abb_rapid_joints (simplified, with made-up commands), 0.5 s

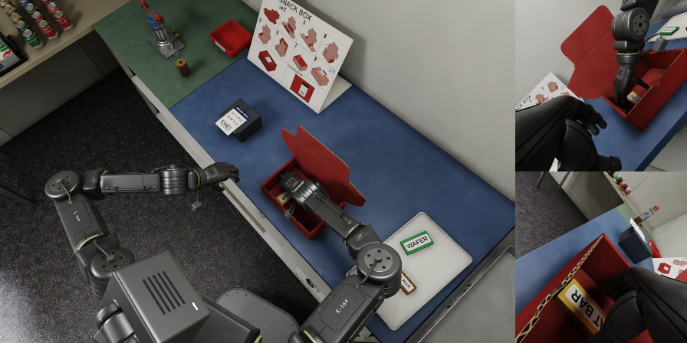R joints 83 23 -109 87 71 -31 5, 548 15 882, 14 -6 -99, 39 92 0, 80, tips 12 -7 104, 18 86 105, 3 86 105, -11 86 102, -23 83 88. L joints 60 73 -70 137 47 -52 44, 441 174 1009, 16 -9 -98, -85 49 -18, 40, tips 13 -14 105, 18 -66 106, 3 -66 105, -11 -66 102, -23 -68 92. Torso joints 760. Base. Camera 165 -218 1979, 33 31 -90, 48 -87 -12
T_ROB_R: MoveAbsJ [82.5,22.8,-109.0,86.7,71.2,-31.0,5.3], v10, fine, tool0;
T_ROB_R: g_MoveTo 80.0;
T_ROB_R: Set_thumb [12.2,-7.0,104.3];
T_ROB_R: Set_index [17.7,85.7,105.4];
T_ROB_R: Set_middle [3.0,85.6,104.8];
T_ROB_R: Set_ring [-10.8,85.9,102.4];
T_ROB_R: Set_little [-23.3,82.8,88.5];
T_ROB_L: MoveAbsJ [59.7,72.5,-69.6,137.3,47.0,-52.4,43.6], v10, fine, tool0;
T_ROB_L: g_MoveTo 39.6;
T_ROB_L: Set_thumb [13.0,-13.6,104.7];
T_ROB_L: Set_index [18.3,-65.9,105.9];
T_ROB_L: Set_middle [2.9,-65.8,105.0];
T_ROB_L: Set_ring [-10.6,-65.8,102.0];
T_ROB_L: Set_little [-23.4,-67.8,91.7];
Set_torso [760.3];
Set_base [0.0,0.0,0.0];

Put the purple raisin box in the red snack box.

T_ROB_R: MoveAbsJ [93.4,37.0,-106.9,103.6,77.9,-37.9,4.5], v200, fine, tool0;
T_ROB_R: g_MoveTo 80.4;
T_ROB_R: Set_thumb [12.2,-7.3,104.8];
T_ROB_R: Set_index [17.7,85.3,104.9];
T_ROB_R: Set_middle [3.1,86.0,105.1];
T_ROB_R: Set_ring [-10.9,86.1,102.4];
T_ROB_R: Set_little [-23.8,85.5,86.8];
T_ROB_L: MoveAbsJ [60.1,72.5,-70.2,137.3,46.8,-52.2,43.8], v10, fine, tool0;
T_ROB_L: Set_thumb [13.1,-13.4,104.7];
T_ROB_L: Set_index [18.2,-65.9,105.8];
T_ROB_L: Set_middle [2.9,-66.0,105.2];
T_ROB_L: Set_little [-23.1,-67.6,91.7];
Set_base [0.1,0.1,0.0];
